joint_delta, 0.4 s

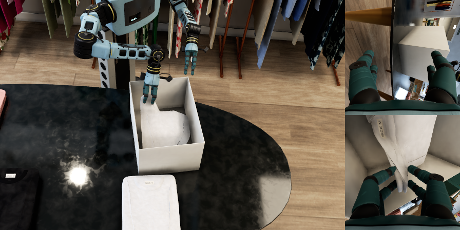R joints 113 48 -114 110 77 -92 99, 501 -272 965, 25 -40 -88, 71 -54 45, 17, tips 18 -15 130, 19 18 131, -19 17 131, -19 -16 130. L joints -20 31 -12 134 -134 42 -24, 419 85 866, 63 -65 -42, 29 -30 91, 112, tips 18 66 131, 19 -66 131, -19 -66 131, -19 66 131. Torso joints 657. Camera 1410 -1075 2424, -42 45 -79, 68 73 6

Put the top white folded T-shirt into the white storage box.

R418519480501473579469485t500523489i500460473m500460472r500537476 L500500500500499500500500i500500500
